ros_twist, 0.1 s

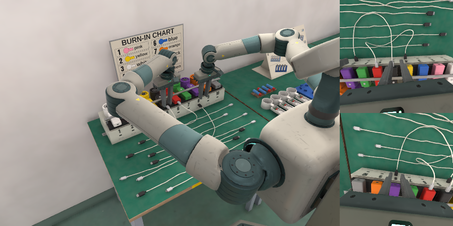R 697 -112 928, 13 0 -99, -1 100 0, 29. L 697 118 967, 11 1 -99, -11 99 0, 25. Base. Camera -161 535 1657, 70 -35 -62, -49 -87 -5

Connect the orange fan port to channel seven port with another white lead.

right_twist: {linear: {x: -0.020, y: -0.067, z: 0.051}, angular: {x: 0.02, y: 0.05, z: -0.58}}
right_gripper: {position: 0.029}
left_twist: {linear: {x: -0.017, y: 0.078, z: -0.006}, angular: {x: -0.02, y: 0.03, z: 0.70}}
left_gripper: {position: 0.025}
cmd_vel: {linear: {x: 0.000, y: 0.000}, angular: {z: 0.00}}
